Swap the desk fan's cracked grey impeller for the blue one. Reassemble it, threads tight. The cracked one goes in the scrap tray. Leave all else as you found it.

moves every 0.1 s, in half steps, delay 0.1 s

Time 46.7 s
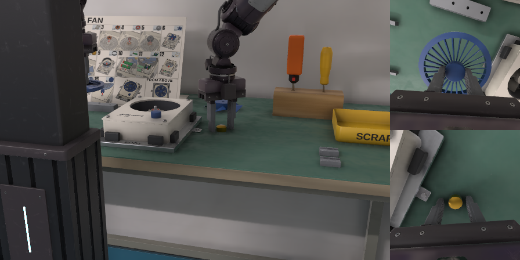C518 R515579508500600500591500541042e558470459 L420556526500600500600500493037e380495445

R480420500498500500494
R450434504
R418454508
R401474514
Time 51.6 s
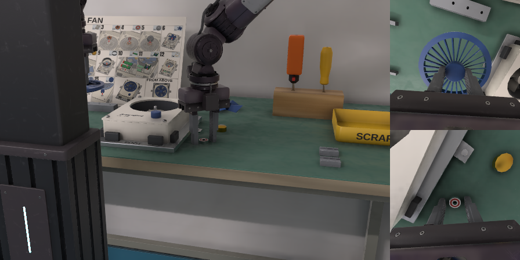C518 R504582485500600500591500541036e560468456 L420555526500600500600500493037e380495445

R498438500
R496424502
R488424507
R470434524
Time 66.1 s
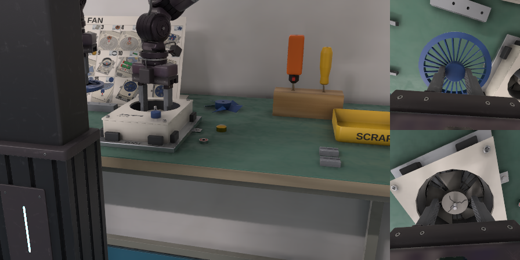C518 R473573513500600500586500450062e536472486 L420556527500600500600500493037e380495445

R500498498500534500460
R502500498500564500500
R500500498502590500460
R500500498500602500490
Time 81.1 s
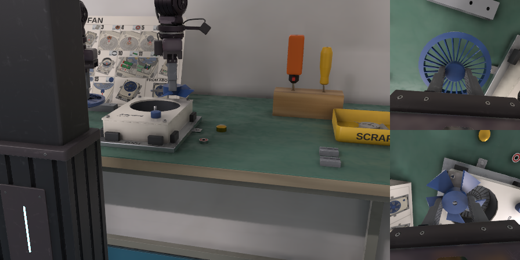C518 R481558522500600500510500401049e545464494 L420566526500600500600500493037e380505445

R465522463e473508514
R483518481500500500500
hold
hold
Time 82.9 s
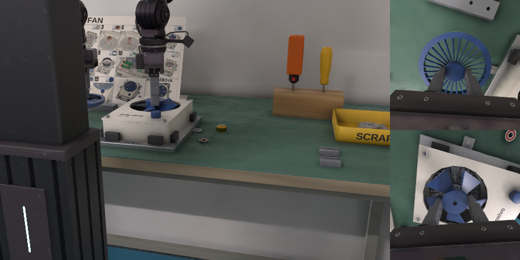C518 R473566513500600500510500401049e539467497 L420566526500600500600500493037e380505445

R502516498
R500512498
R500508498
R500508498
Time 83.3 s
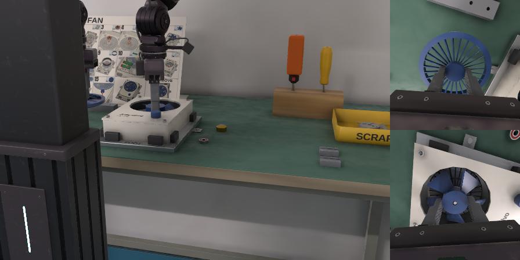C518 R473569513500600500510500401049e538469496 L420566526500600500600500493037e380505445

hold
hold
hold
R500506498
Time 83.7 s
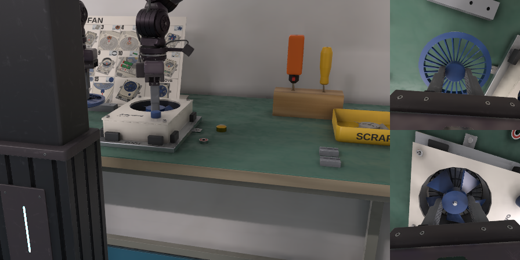C518 R473570513500600500510500401049e538469496 L420566526500600500600500493037e380505445

R500512498
R500514498
R500512498500500500515
R500508498
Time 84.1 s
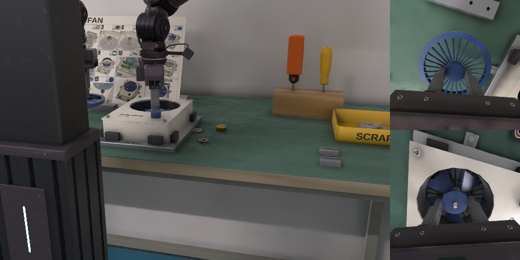C518 R473572513500600500510500401049e537470496 L420566526500600500600500493037e380505445

hold
hold
hold
hold
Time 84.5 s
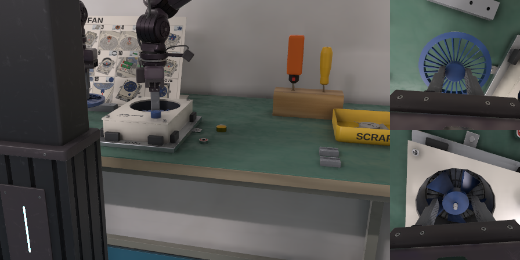C518 R473573513500600500510500401064e537471496 L420566526500600500600500493037e380505445

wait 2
R500466498
R504436494500500500472
R520434478e532466498
R543450459
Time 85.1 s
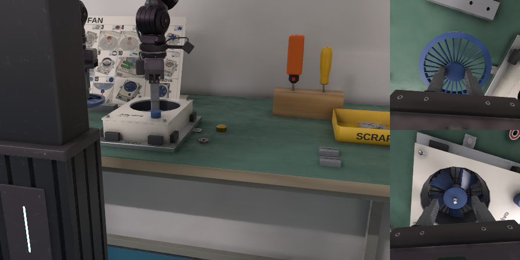C518 R473567513500600500510500401064e539468496 L420566526500600500600500493037e380505445

R562474441
R573496430
R579506426
R577508426
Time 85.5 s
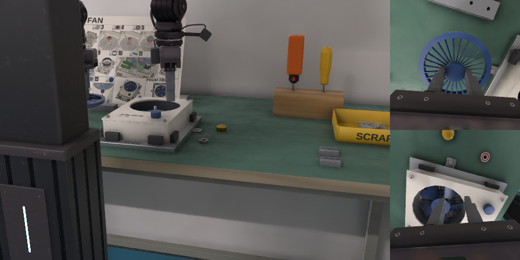C518 R485560501500600500510500401036e553463487 L420566526500600500600500493037e380505445

R569520431e556480425
R560534439
R539546463
R519552483
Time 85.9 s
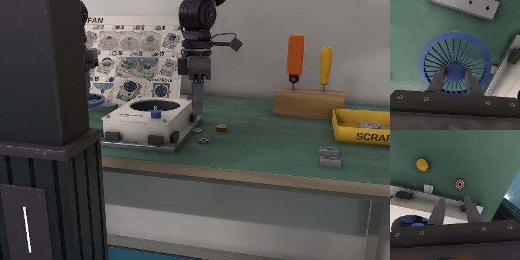C518 R501565487500600500510500401036e566459471 L420565526500600500600500493037e380505445

R506534494
R500510498
hold
hold
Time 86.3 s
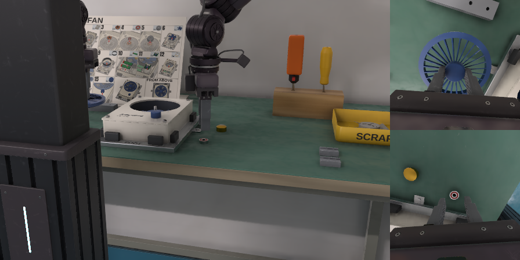C518 R504572485500600500510500401036e566461468 L420565526500600500600500493037e380505445

R496520500
R496540500
R496542500
R498534500
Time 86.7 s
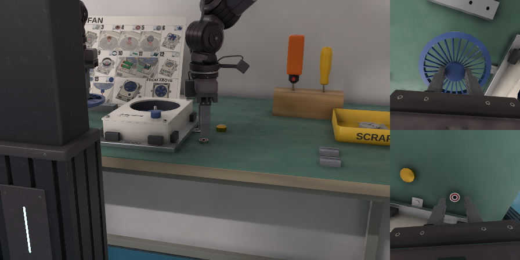C518 R504577485500600500510500401036e565464469 L420565526500600500600500493037e380505445

R498518498
R498504498
hold
R500498498500500500464
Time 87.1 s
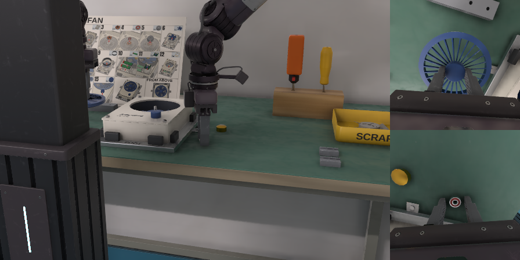C518 R503582485500600500510500401036e563466469 L420565526500600500600500493037e380505445

hold
hold
hold
hold
hold
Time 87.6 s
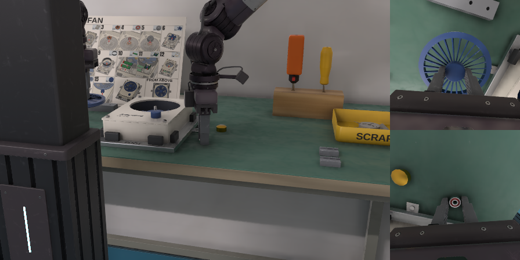C518 R504582485500600500510500401026e563466469 L420566526500600500600500493037e380505445

hold
hold
R498466498
R496432500e516468499
R490420507e513464507
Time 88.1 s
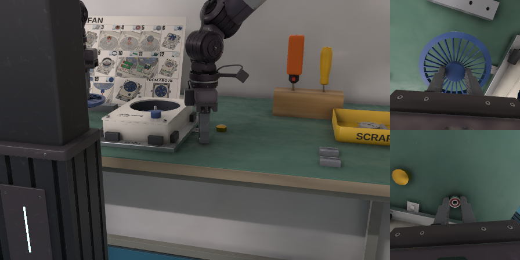C518 R504579485500600500510500401020e564465469 L420566526500600500600500493037e380505445

R481422513
R459438535
R438460557
R425478568
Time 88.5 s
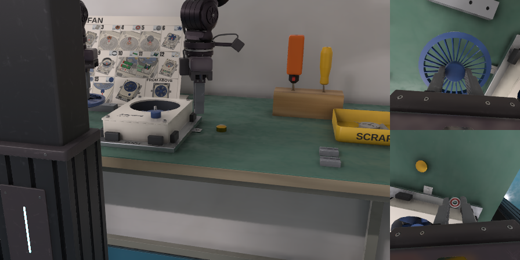C518 R501564488500600500510500401020e564459473 L420565526500600500600500493037e380505445

R419492572
R417498571e420514580
R423500566
R442514551
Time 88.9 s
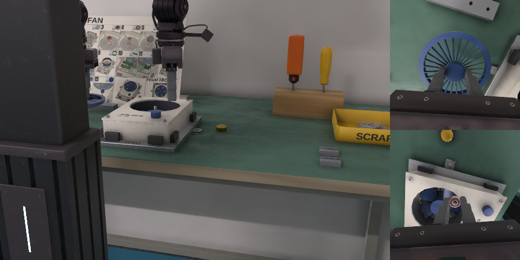C518 R482560505500600499510499401020e549463491 L420566527500600500600500493037e380505445

R464526531
R485520513
hold
R502500498
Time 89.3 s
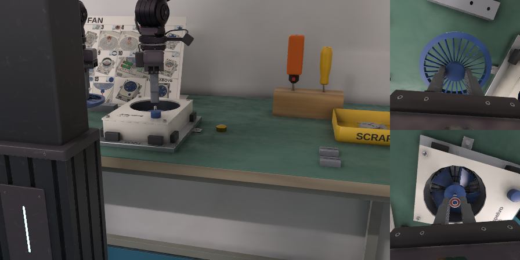C518 R473564513500600499510499401020e539467497 L420566526500600500600500493037e380505445

hold
R500500498
R500506498
R502510498
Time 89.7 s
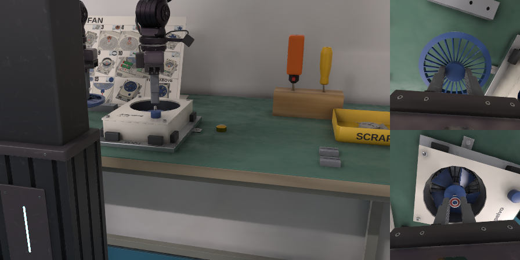C518 R473564513500600500510500401020e539467497 L420566526500600500600500493037e380505445

R502512498
R502512498
R500512498
R500510498
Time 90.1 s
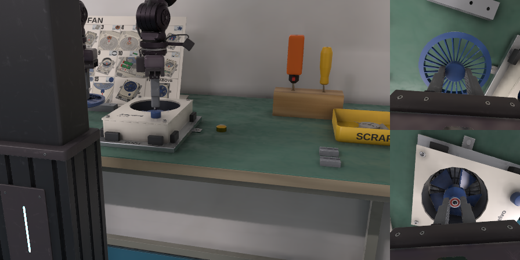C518 R473567513500600500510500401020e539468496 L420566526500600500600500493037e380505445

R500506498
hold
hold
hold
R500504498
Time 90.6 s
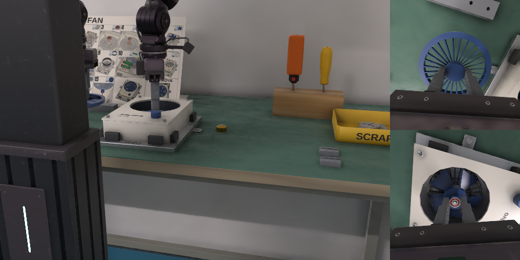C518 R473569513500600500510500401020e538469496 L420566526500600500600500493037e380505445

R500508498
R500510498
R502508500500500500516
R502510500
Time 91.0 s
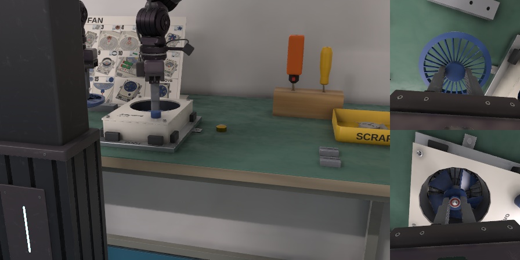C518 R473570513500600500510500401020e538469496 L420565526500600500600500493037e380505445

hold
hold
hold
hold
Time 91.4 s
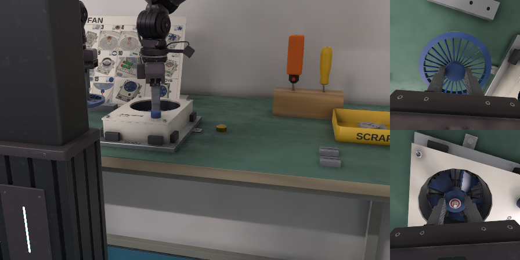C518 R473571513500600500510500401036e538469496 L420566527500600500600500493037e380505445

hold
hold
hold
hold
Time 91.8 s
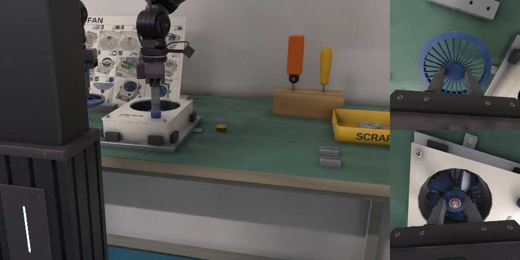C518 R473571513500600500510500401036e538470496 L420565526500600500600500493037e380505445

R502468498500490500506
R508442497500480500500
R534446493502476500500
R563464487500474500500
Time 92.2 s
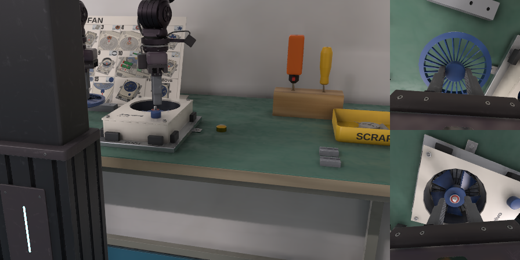C518 R475563513500600500520500402036e540466496 L420566526500600500600500493037e380505445

R587484485500474500500
R597498485500474500500e567464453
R599504484500476500500e562464447
R597506487500476500500
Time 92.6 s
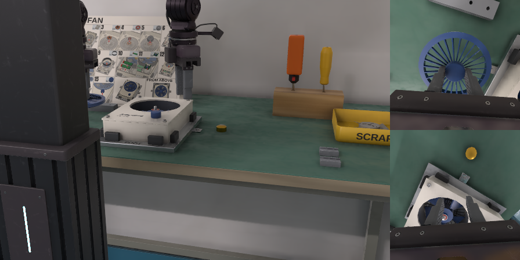C518 R494560510500600500539500408042e554458488 L420566526500600500600500493037e380505445

R591516487500474500500
R581526486500474500500
R553538490500482500500
R526546496500488498500
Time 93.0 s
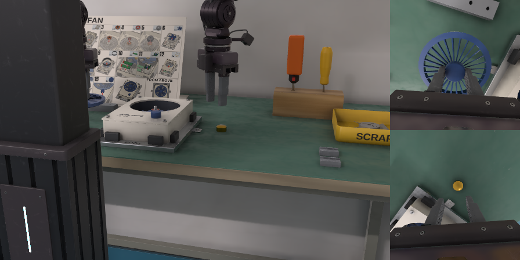C518 R514565508500600500555500417042e565453476 L420565526500600500600500493037e380505445

R508530497
R500508498
hold
R498498498
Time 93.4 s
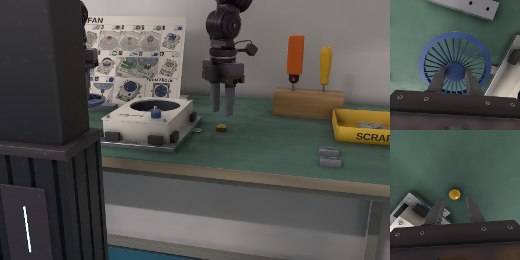C518 R516571508500600500559500419042e565455475 L420566526500600500600500493037e380505445

hold
hold
R498516500
R498534500
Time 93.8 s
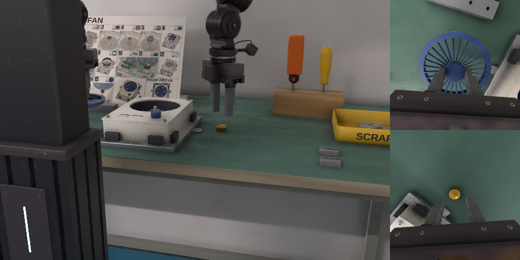C518 R516571508500600500558500419042e565455475 L420565526500600500600500493037e380505445

R498536498
R498530498
R500526498e491510509
R500524498e491508511
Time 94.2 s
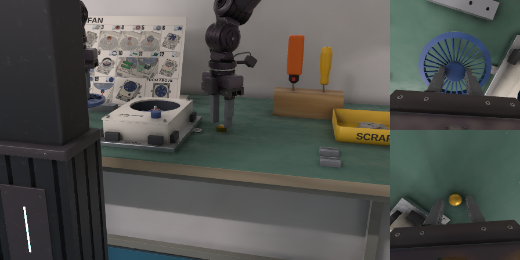C518 R515579508500600500558499419042e563459476 L420565526500600500600500493037e380505445

R498514498
R498504498
hold
R500498498500500500460
R500498498500500500460
R498498498500500500460
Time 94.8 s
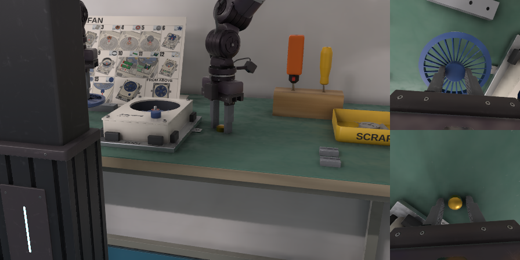C518 R515582508500600500558500419042e561461478 L420565526500600500600500493037e380505445

hold
R498498498500500500468
hold
hold
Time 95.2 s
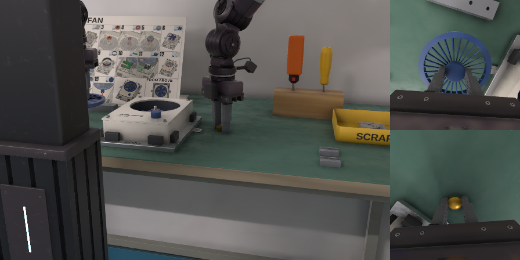C518 R515581508500600500558500419025e561461478 L420565526500600500600500493037e380505445

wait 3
R500466500502492500500
R498432500502482500500
R488416501500476500500
R472418500498474500500
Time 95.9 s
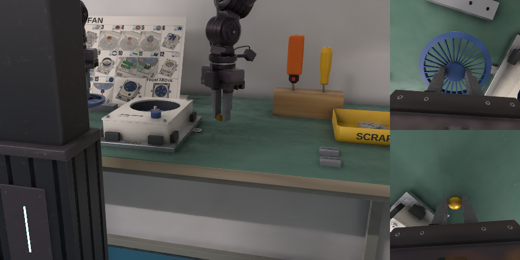C518 R515574508500600501564500423025e564456476 L420565526500600500600500493037e380505445

R440438507498472500500
R411462511500472500500e459498563
R395482514500476498500e440510579
R391494512500478498500e426522578
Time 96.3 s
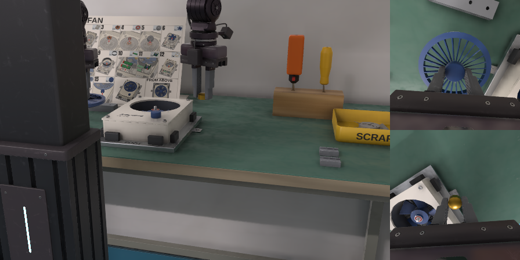C518 R504561509500600500578501438025e561452483 L420565526500600500600500493037e380505445

R389498513500476500500e421524570
R395500512500476502500e418522560
R420514508500482502500e431520543
R450528504500486500500e450524524
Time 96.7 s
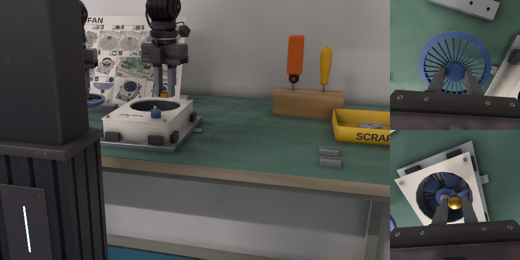C518 R480560512500600500588500453025e544457498 L420566526500600500600500493037e380505445

R478522500e475516510
hold
R502498500502498502500
hold
